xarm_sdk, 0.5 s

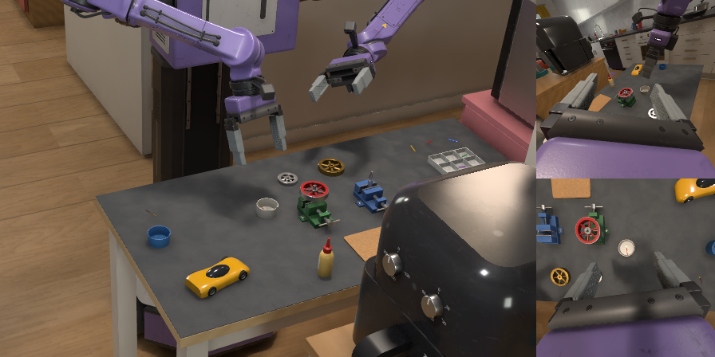R 552 -154 131, 38 7 -92, 19 -98 0, 94. L 489 55 201, 62 -78 -7, -72 -54 -43, 94. Camera 1895 -910 1092, -72 42 -55, 46 88 7
right.set_servo_cartesian([552.4, -154.3, 131.4, -180.0, -23.0, 10.8])
right.set_gripper_position(850)
left.set_servo_cartesian([488.6, 54.7, 200.5, -99.1, -64.0, -133.0])
left.set_gripper_position(850)

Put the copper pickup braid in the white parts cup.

finish()
